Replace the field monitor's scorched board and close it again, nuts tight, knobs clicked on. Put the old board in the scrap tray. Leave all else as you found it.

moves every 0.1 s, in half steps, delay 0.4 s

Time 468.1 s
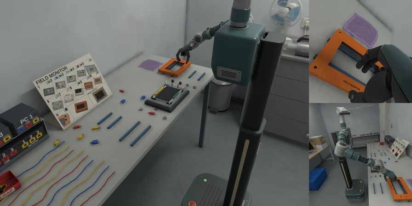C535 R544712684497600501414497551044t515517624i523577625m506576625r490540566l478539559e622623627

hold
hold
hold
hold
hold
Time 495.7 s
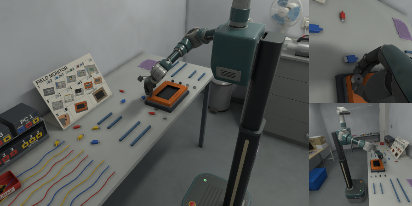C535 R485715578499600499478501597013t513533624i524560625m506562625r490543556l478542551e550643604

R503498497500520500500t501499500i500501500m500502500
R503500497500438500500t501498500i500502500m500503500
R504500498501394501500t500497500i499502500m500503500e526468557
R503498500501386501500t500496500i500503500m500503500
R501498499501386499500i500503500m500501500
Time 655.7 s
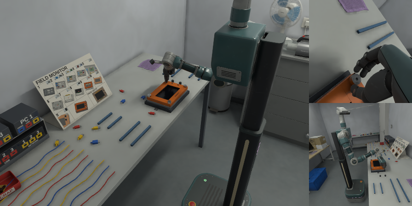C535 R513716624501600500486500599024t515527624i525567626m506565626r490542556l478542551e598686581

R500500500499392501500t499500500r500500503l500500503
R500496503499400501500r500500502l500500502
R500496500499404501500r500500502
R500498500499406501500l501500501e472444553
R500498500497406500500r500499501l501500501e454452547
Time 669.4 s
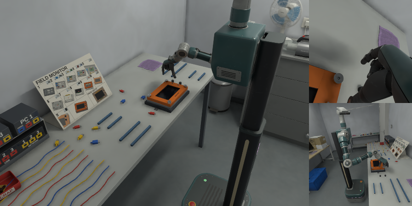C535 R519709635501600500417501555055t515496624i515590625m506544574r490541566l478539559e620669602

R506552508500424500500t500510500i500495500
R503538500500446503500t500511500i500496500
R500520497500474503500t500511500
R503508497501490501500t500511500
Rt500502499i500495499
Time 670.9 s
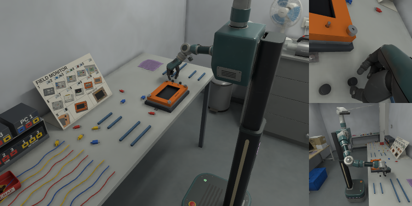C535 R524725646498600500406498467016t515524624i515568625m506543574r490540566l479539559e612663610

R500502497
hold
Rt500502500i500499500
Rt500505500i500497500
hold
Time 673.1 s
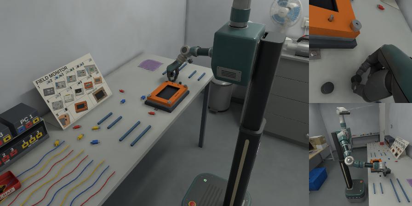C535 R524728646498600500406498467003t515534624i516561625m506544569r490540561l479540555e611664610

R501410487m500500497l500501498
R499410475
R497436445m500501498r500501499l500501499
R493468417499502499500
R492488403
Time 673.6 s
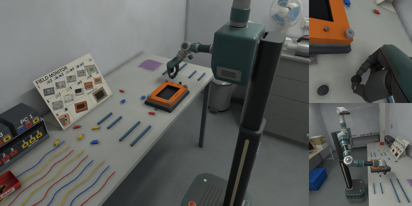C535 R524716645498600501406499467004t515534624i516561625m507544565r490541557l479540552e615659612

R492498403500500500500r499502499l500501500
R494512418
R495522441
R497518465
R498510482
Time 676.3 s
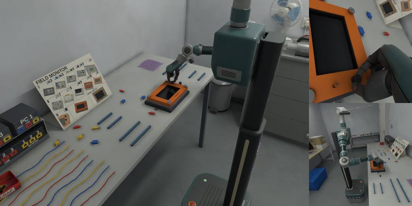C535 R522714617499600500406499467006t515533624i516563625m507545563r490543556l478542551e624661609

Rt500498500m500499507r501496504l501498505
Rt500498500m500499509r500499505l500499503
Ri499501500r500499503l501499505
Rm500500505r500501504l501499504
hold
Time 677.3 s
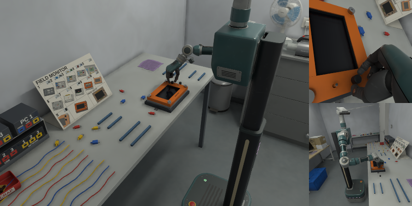C535 R522714617499600500406499467011t515528624i515566625m507543574r490541564l479539559e624661609

R498488496
R500494497
hold
Rt500504500i501495500
hold
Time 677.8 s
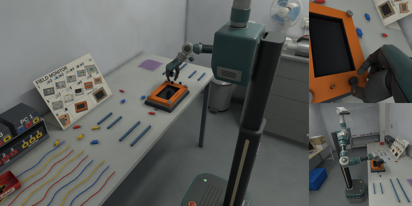C535 R522710617499600500406499467011t515528624i515566625m507543574r490540566l478539559e624660609

Ri500495500
Rt500503500i500495500
Rt500503500i500495500
Rt500503500i501495500
Rt500503500i501495500
Rt500503500i501495500
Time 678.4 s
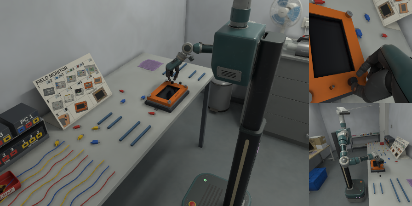C535 R522710617499600500406499467004t515532624i516560626m507543574r490540566l478539559e624660610

Rt500503501i501495500
Rt500504500
R500502497t500505500i500498499
R500508497t500502499i500498499
R500512497t500506498i500495498m500500499r500500499l501500499
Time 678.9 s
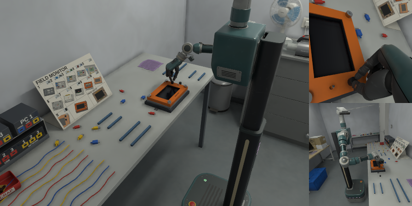C535 R522710617499600500406499467000t515537625i517552626m507543574r490540566l478539559e624660610

R500512497t500505499i500499500
R501516499t501513497i501493498m500500498
R504522498t502517495i502489496m500500497r500501498l500500498
R504526498t502521492i503483493m500500497r500500497
R503528497m500500497r500500497l500500498
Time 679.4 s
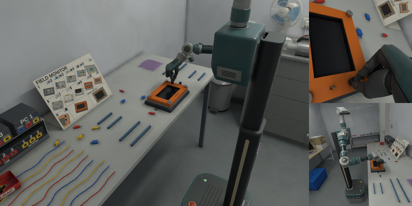C535 R521711617499600500406499467000t515538625i517549625m507543573r490540565l479539558e623661609

R504530498t501503499i499500500r500501498
R504532498t504530486i506471484m500500497r500501497l500501498
Rt501505499i500499500
Rt504531486i506471484
Rm500501498r499501498l500501498
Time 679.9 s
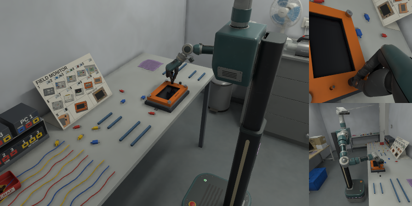C535 R521712617498600501405498468000t515539625i517549625m507544569r490540562l479539556e623661609

hold
R504532498m500501498r500501498
R504528498m500500498r500501498l500500499
R504518498l500500498
R504508498
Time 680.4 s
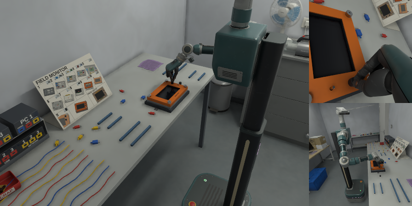C535 R521712617498600501405498468000t514540625i517548625m507544565r490542558l478541553e623661609

R504496498
R504492498t504527488i505476487l500500501
Rt504511495i502492496m500499504r500500503l501499503
Rt504494499i499512501m499499509r500497505l501497505
Rt503487500i498517500m499500509r500498505l500499504
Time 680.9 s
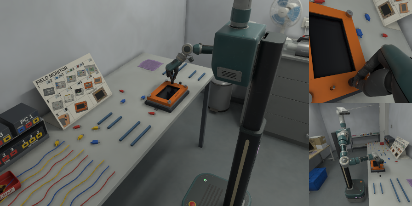C535 R522712617499600500406499467000t512541625i517548624m507544564r490543556l478541551e623660609

R500498497i498515501m500500506l500500503
Rt500492501i498509501r500500502l501500502
Ri499503500m500500501r500500502l501500502
Rr500500502
Rr500500502l500500502
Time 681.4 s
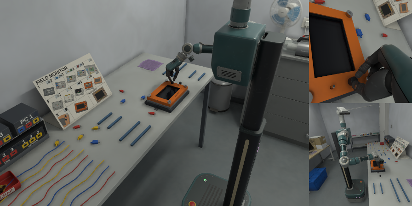C535 R522711617499600500406499467009t515529624i516564625m506544574r490541562l478540557e624660610

Rr500500502
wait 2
R500508497
R501516499
R503520497
R503518497
hold
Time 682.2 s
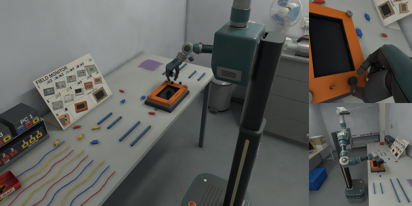C535 R522711617499600500406499467012t515528625i515566625m506544574r490541566l478539559e624660609

R501502499
hold
Rt500506500i500496500
hold
Rt500506500i500496500
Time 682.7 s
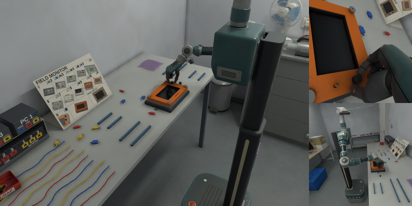C535 R522715617499600500406499467012t515528625i515566625m506544574r490541566l478539559e624661608

Ri499500500
Rt500504499i500496499m500500499
R500500497t500507498i501493498m500500497r500500497l501500497
R500498497
R500496497t500508498i501492498m500500497r500500497
R500494497m500500497r500500497l500500498
R500494497m500500497l500500498
R500494497m500500497r500500497l500501498
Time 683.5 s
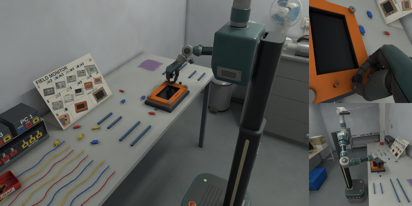C535 R522715617499600500406499467004t515533625i515562625m506544572r490541563l479539557e623661608

hold
Rt501508497m500500497r500501498l500501498
hold
hold
R501494499t500504499i500497499
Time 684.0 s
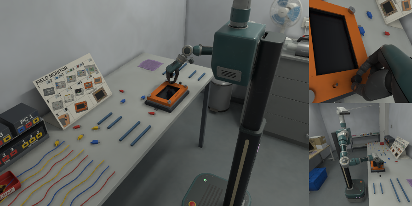C535 R522715617499600500406500467004t515533625i515562625m506544568r490540560l479540554e624661609

R501492499t500500501i500501500m500500501r500499501l500500501
R500486497t500499500
R501486496t500498500i500501500
R501486496t500497500i500502500
R500486497t500493500i500506500m500500502r500500502l500500502
R500490497t500495500i499504500m500501503r500501503l501498503
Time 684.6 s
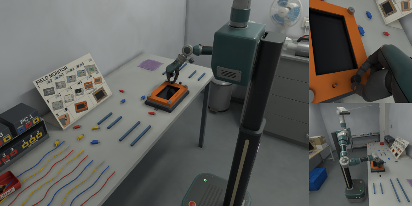C535 R522714617499600500405499467006t515532625i515563625m506544566r490541559l478541553e624661609

Rm500501504r500500504
Rm500500502r500500504l501499503
Rm500500502r500500502
R504498501t500499500i500501500m500500502r500500502
R519488523l500500501
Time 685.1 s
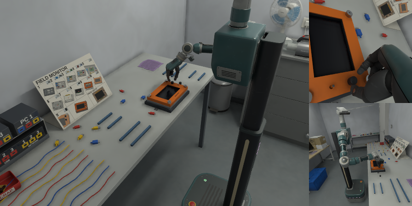C535 R522710617499600500406499467014t515526625i515567625m506545569r490541562l479539556e624660610

R536480547t500499500m500500502
R548484566l500500501
R551496569
R548518563m500499501
R539538552
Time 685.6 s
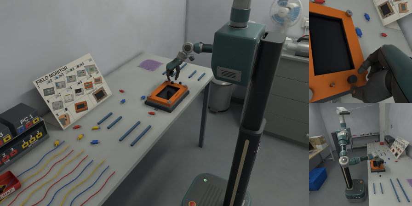C535 R526708622499600500406499467016t515525625i515569625m507544572r490540566l479539559e627657611

R524558533
R512564514
R504550501
R503526500
hold
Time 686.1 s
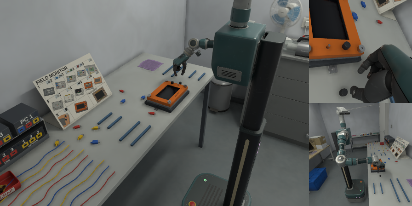C535 R536713637499600500405499467016t515525625i515569625m507543574r490540566l479539560e630655611

hold
R500500497
R500500497
R500500497
R501508496
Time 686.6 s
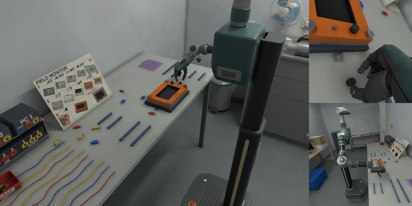C535 R537722639499600500406499467016t515525625i515569625m507543574r490540566l479539560e628658609

R503518497
R503518497
R501514499
R500512497
R500512497
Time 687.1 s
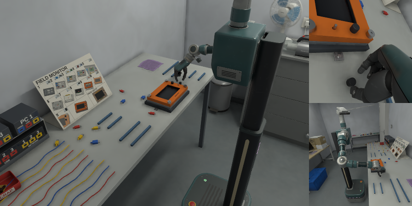C535 R537724638499600500405499467016t515525625i515569625m507543574r490540566l479539560e628659609

hold
hold
hold
Rt500506500i500494500
hold
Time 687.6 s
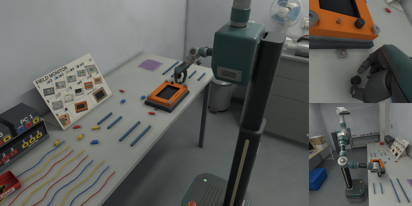C535 R537728639499600500405499467016t515525625i515569625m507543574r490540566l479539560e627660608

Rt500506500i500494500
Rt501505500i501494500
Rt500505500i501494500
Rt500502499i500497499
Rt501506498i501494498m500500499r500500499l500500499
Rt501511496i502490496m500500497r500500497l501500497
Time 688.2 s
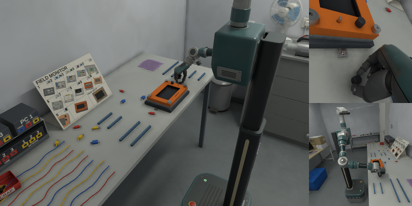C535 R537728639499600500405499467006t515531625i515563626m507543574r490540566l479539560e627660608

Rt501513496i502489496
Ri502488496m500500497r500500497l501501497
Rm500500497r500500497l501500497
Rm500500497l500500498
Rm500500497r499500497l500500498
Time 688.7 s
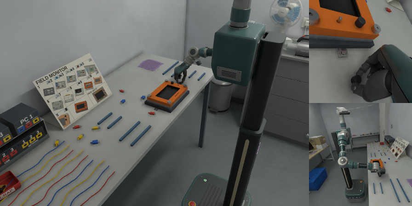C535 R537728639499600500405499467004t515533624i516561625m507543571r490540563l479539557e627660608

R500480497
R501448499m500500497r500501497l500501498
R503420494
R499408486m500500497r500501498l500501498
R493420463
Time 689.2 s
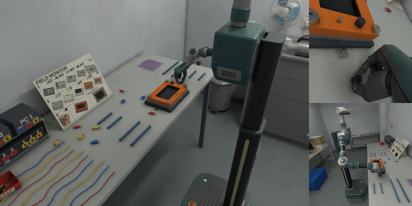C535 R537728638499600500405499467004t515533624i516561625m507544567r490540559l479539554e627660608

R486450435
R481478414t502512496m500501499r500502499l500501499
R481492403
R483504413
R486518433
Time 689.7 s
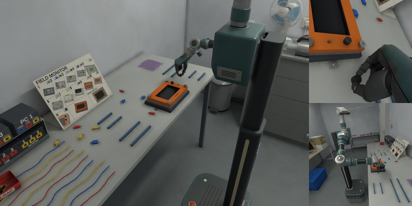C535 R536709634499600501406499467004t515533624i516561625m507544564r490541557l478541551e633651612

R491520456
R496514475
R498506487
hold
hold
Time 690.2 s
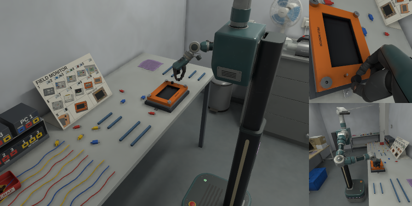C535 R532710612499600501406500467004t516533624i516561625m507545563r490543556l478542550e634654609

hold
R501502499
R503504500
R501506499
R501506499
R500506497
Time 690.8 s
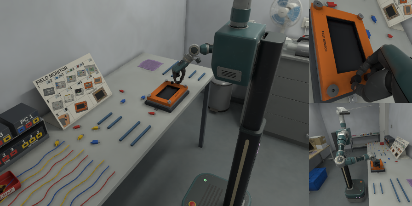C535 R531711611499600501406500467004t516533624i516561625m507545563r490543556l478542550e634655609

R500506497
hold
hold
hold
R500506497
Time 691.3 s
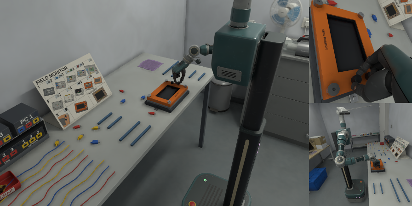C535 R531713612499600501406499467004t515533624i516560625m507545563r490543556l478542550e634656608

R500508497t501509498i501492498
R501508496t500503499i500497499
Rt500500499i500501500
Rt500499500i500502500
Rt500499500i500503500
